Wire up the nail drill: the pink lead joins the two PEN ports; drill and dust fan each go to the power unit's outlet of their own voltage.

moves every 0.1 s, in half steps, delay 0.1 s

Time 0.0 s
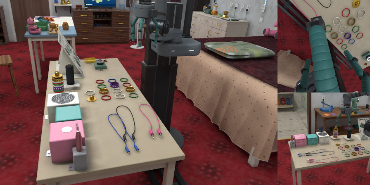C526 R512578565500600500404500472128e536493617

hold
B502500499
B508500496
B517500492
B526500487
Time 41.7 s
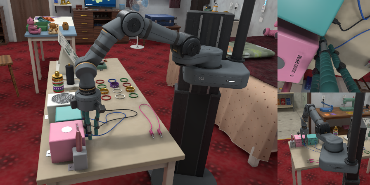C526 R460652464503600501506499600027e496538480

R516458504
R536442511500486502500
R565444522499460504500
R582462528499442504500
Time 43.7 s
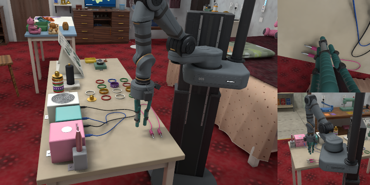C526 R513648484500600501401500513027e513515483

R536508513500480500500e533508516
R517502504e518502511
R504500499
hold
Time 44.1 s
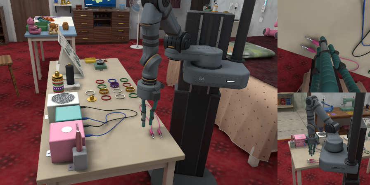C526 R519649486500600501400500502027e519516486

R500502500
R517514504
R539532510499498498500e514534483
R535542507e519544488
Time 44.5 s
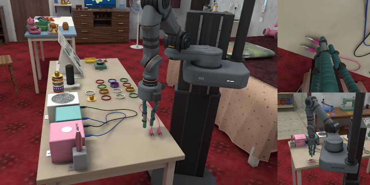C526 R520650486500600501400500502027e519518484

R516542504e508544494
R503534503e499534496
R500524500e500524502
R500514500e496514499
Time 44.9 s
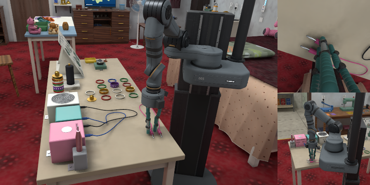C526 R525659487501600500400501501027e522526482

hold
hold
R500502500500500500473
hold
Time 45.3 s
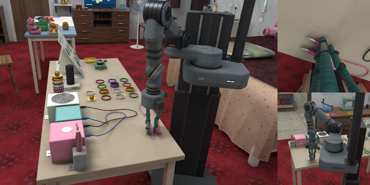C526 R525660487501600500400501501027e521528482

hold
hold
hold
hold
hold
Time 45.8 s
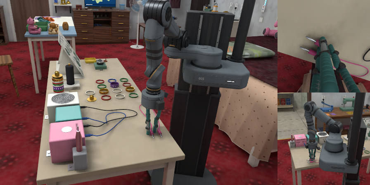C526 R525660487501600500400501502023e522528482

hold
hold
hold
hold
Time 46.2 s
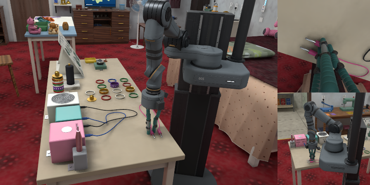C526 R525661487501600500400501501018e522528482

hold
R500468500500506500500e514466526
R497440497500514500500e524438545
R484444488502524500500
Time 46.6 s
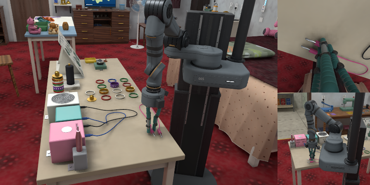C526 R524656487501600500400501505018e523525484

R473464477502532500500
R465472467502538500500
R458480463501544502500e495490511
R445492456501556502500e484508500
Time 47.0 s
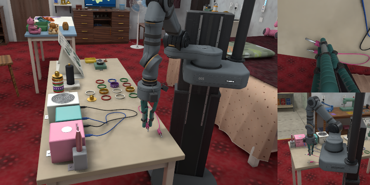C526 R519648483501600501403500525018e524516489

R436500449501564502500e477518494
R435504445500566502500e473518485
R435504445498568501500e469520482
R437504445496568501500e469524484
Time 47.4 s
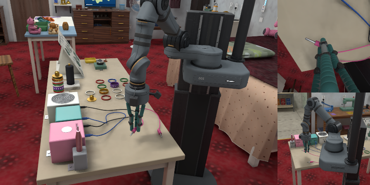C526 R505648471501600502429499570018e519519488

R437504445498568501500e472526481
R434504443498568501500e471530476
R428508443498566501500e468536478
R419514445500564502500
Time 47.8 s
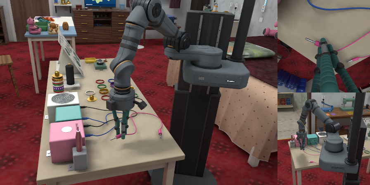C526 R491649459502600501474500596018e512525484

R421518454500550502500
R433518469499526504500
R455514483497508503500
R481506493
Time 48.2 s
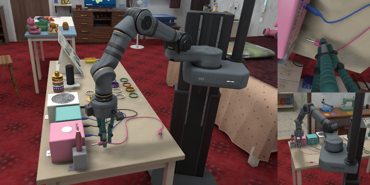C526 R476652451502600501503499600018e504535478

R496502499500500502500
hold
hold
R498498500
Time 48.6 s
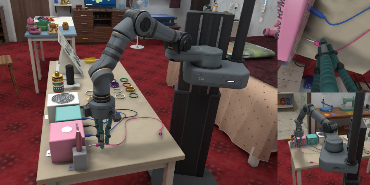C526 R474653450501600500504500600018e503537478

R494498499500502500500
R490498498
R490498498
R490498498
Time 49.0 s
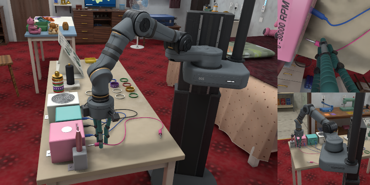C526 R472652450501600500505500600018e503538478

R488500497
R489502495
R489500495
R491500496
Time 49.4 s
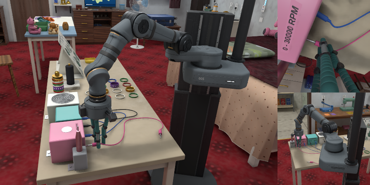C526 R470652449501600500505500600018e502539478

R488500497
R488500497
R488500497
R486500497500500502500
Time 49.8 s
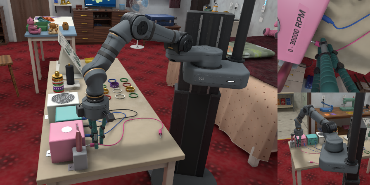C526 R468652448501600500505500600018e501540478

R485500494
R483500494
R485500494500500502500
R483500494
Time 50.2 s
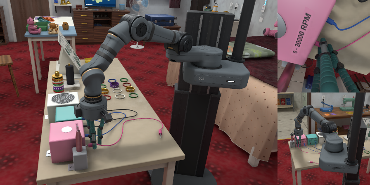C526 R466652448501600500505500600018e500542477

R479498493
R475498492
R471498491497500505500
R473498491
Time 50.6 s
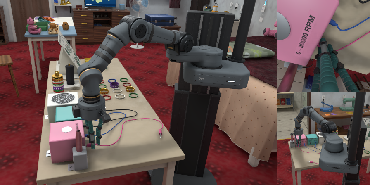C526 R465652447502600501506499600018e500543477

R475498492
R475498492
R471498491
R467498490
